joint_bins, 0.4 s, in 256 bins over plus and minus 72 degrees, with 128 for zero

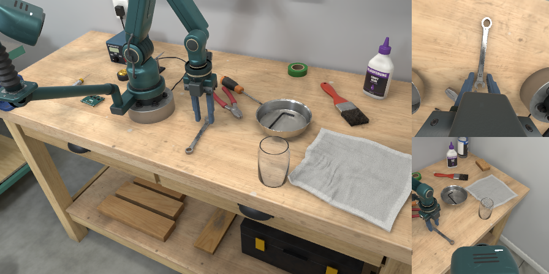R joints -1 14 135 0 30 90, 196 -37 32, 0 0 -100, -100 0 0, 29. Camera 557 -785 640, -34 70 -63, 93 36 -10

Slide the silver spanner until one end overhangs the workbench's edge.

128 129 129 128 126 128 93
